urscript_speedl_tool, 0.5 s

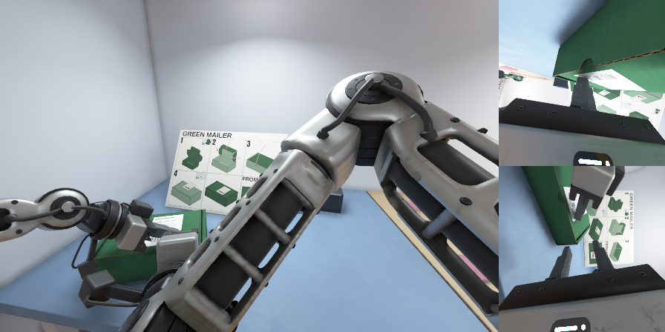R -108 254 297, -19 34 92, -7 -94 34, 40. L -173 289 391, 59 61 53, -67 -1 74, 0. Base. Head -18 18. Camera 377, 0 31 95, 100 0 0

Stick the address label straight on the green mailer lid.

speedl(in_tool([0.000, 0.000, 0.000, 0.00, 0.00, 0.00]), a=5) # right
rq_move(162) # right
speedl(in_tool([-0.055, 0.141, 0.063, 0.00, 0.00, 0.00]), a=5) # left
rq_move(255) # left
set_base([0.000, 0.000, 0.000])
set_head([0.00, 0.00])
